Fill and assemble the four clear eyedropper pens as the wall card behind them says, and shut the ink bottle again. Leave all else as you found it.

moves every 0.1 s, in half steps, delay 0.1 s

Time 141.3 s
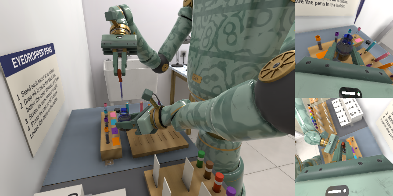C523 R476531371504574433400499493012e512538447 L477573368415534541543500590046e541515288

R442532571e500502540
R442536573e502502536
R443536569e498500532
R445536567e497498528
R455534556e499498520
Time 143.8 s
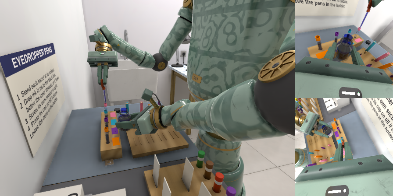C523 R457548396505574433400500493007e514539457 L477573368415534541543500590046e541515288

R502472496
R513460485
R530462465e495498488
R545464446e501502476
R553464435e501502472
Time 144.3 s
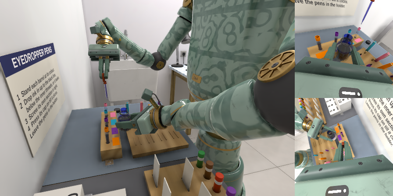C523 R461540390505574433400500493006e512537457 L477573368415534541543500590046e541515288

R557462431e500500468
R557462431e498496466
R555470433e502498462
R551486438e510504460
R538516456e530514467
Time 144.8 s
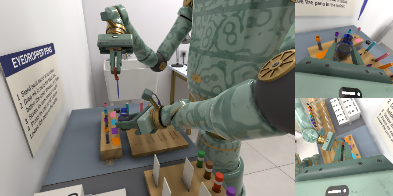C523 R477531370505574433400500493006e513538446 L477573368415534541543500590046e541515288

R519556481e551526480
R506582496e563532491
R502588502e560528495
R500578502e550520498
R500564500e536514500
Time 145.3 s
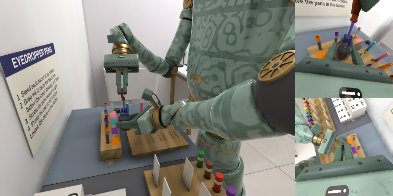C523 R480551367505574433400500493006e527544443 L477573368415534541543500590046e541515288

R500542502e522508501
R502518502
hold
hold
R500498500502500500505
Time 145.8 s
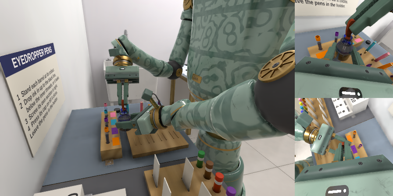C523 R480556368505574433400500493006e530545443 L477573368415534541543500590046e541515288

hold
hold
hold
hold
hold
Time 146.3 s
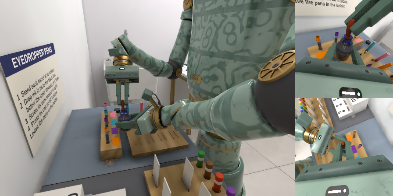C523 R480556368505575434400500493012e530545443 L477573368415534541543500590046e541515288

R500494500
R502486500
R502470500
R500452502
R500430502e464486498
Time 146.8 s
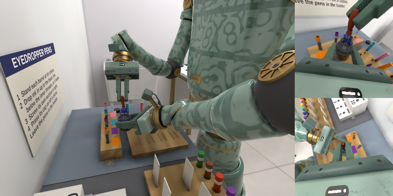C523 R480550368505575434400500493012e526544443 L477573368415534541543500590046e541515288

R500416500e452478498
R498412504e440472505
R491422514e439470515
R472464537
R451508560498500500500
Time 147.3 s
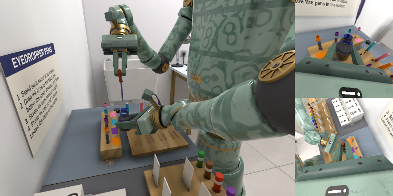C523 R477531371505575434400500493012e512537446 L477573368415534541543500590046e541515288

R442530571e502504540
R442536571e504504532
R443536569e501500530
R445536567e497498528
R455532556e499498518
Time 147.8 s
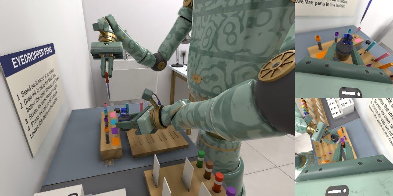C523 R461540391505574433400500493012e512538456 L477573368415534541543500590046e541515288

R470528539
R487516517
R496506506
hold
hold
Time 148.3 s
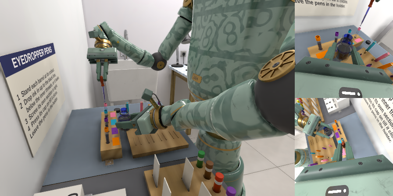C523 R456544396505574433400500493012e513538457 L477573368415534541543500590046e541515288

hold
R502512500
R500524500
R500518500
hold
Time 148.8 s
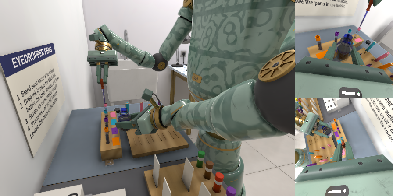C523 R456548396505574433400500493012e514539456 L477573368415534541543500590046e541515288

hold
hold
R502498500500500500497
hold
hold
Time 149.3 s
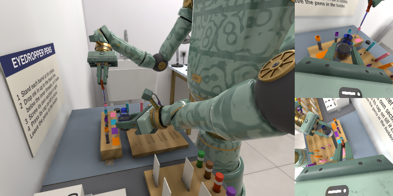C523 R456548396505574433400500493008e514539456 L477573368415534541543500590046e541515288

R500500502500500500497
hold
hold
R502498500
hold
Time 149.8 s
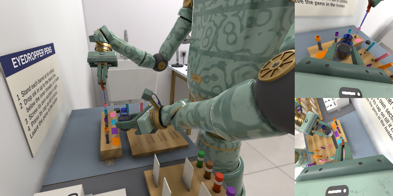C523 R456548396505574433400500493006e514539457 L477573368415534541543500590046e541515288

R502490498
R502472496
R513460485
R532462464e496498490
R547462446e503504476
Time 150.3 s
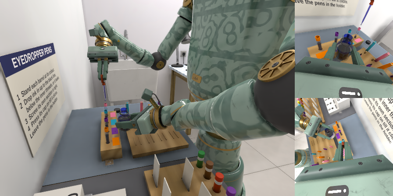C523 R460541392505574433400500493006e512537457 L477573368415534541543500590046e541515288

R555462435e501502472
R557462431500498500500e499500470
R557462431e498498466
R555470435e502500464
R553484437e512504461
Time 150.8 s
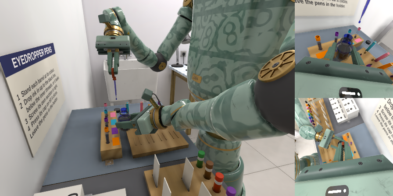C523 R475531374505574433400500492006e512537448 L477573368415534541543500590046e541515288

R540516454
R519556479
R504582498e565532489
R500588502e565530491
R502580502e552522497
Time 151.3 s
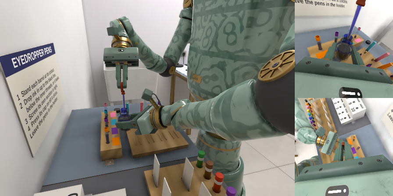C523 R480546368505574433400500492006e525544442 L477573368415534541544500590046e541515288

R502564500
R500542502
R500516502
hold
hold
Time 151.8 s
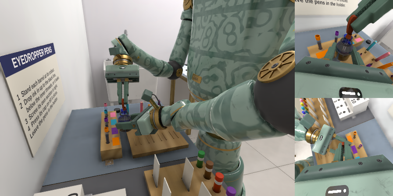C523 R480555368505573432400500492006e530545443 L477574368416535541543500590046e541515288

R500494502
R500486502
R500488500
hold
hold
